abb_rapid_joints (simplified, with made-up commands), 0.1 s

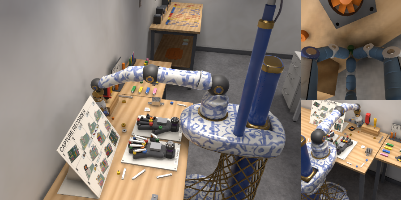R joints -4 79 -14 39 10 58 -18, 722 -29 17, 8 -8 -99, 97 25 6, 9, tips 0 -12 133, 11 6 132, -11 7 133. Torso joints 590. Base. Camera 192 1242 1013, 14 -83 -54, -98 -18 3
MoveAbsJ [-3.8,78.6,-13.8,39.3,10.2,58.2,-17.6], v10, fine, tool0;
g_MoveTo 9.2;
Set_thumb [0.0,-12.2,132.6];
Set_index [11.0,6.3,132.5];
Set_middle [-11.1,6.7,132.9];
Set_torso [589.6];
Set_base [0.0,0.0,0.0];

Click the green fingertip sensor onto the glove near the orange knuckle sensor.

MoveAbsJ [-3.8,78.9,-13.8,39.1,10.2,57.9,-17.6], v30, fine, tool0;
g_MoveTo 0.8;
Set_thumb [0.0,-7.2,132.6];
Set_index [7.0,4.3,132.5];
Set_middle [-7.7,4.2,132.8];
